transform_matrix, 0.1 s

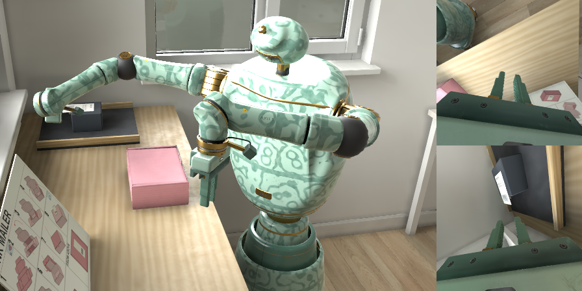R 379 -712 157, -60 -66 -44, 35 28 -89, 25. L 567 88 211, 7 -1 -100, 97 21 7, 20. Base. Camera 1351 681 839, -72 -53 -45, -60 80 4
right matrix: -0.716 0.352 -0.603 0.379 0.695 0.276 -0.664 -0.712 -0.068 -0.894 -0.442 0.157; gripper: 0.025
left matrix: -0.211 0.975 0.073 0.567 0.977 0.212 -0.007 0.088 -0.023 0.070 -0.997 0.211; gripper: 0.020
base: 0.000 0.000 0.000

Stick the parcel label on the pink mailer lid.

right matrix: -0.674 0.299 -0.676 0.355 0.733 0.161 -0.661 -0.747 -0.089 -0.941 -0.327 0.145
left matrix: -0.211 0.975 0.073 0.566 0.977 0.212 -0.007 0.088 -0.022 0.070 -0.997 0.211
